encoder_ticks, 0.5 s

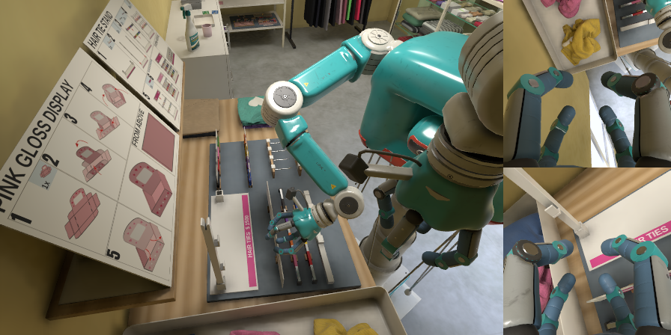R joints 81 21 -101 100 34 -99 -58, 496 -109 186, 73 -37 -57, -59 8 -81, 41, tips 0 -27 123, 28 0 123, 0 27 123, -27 0 123. L joints 114 41 -75 62 -67 109 -40, 503 142 552, 0 0 -100, 0 -100 0, 42, tips 0 28 123, 28 0 123, 0 -28 123, -28 0 123. Torso joints 566. Base. Camera 750 185 861, -37 -58 -72, -82 57 -3
2971,2287,896,3183,2429,918,1383,41,0,-27,123,28,0,123,0,27,123,-27,0,123,3347,2510,1196,2754,1283,3287,1592,42,0,28,123,28,0,123,0,-28,123,-28,0,123,566,0,0,2048

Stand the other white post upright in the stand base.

2863,2394,1052,3381,2530,922,1621,41,0,-27,123,28,0,123,0,27,123,-27,0,123,3347,2510,1196,2753,1282,3288,1592,42,0,28,123,29,0,123,0,-29,123,-29,0,123,565,0,0,2048
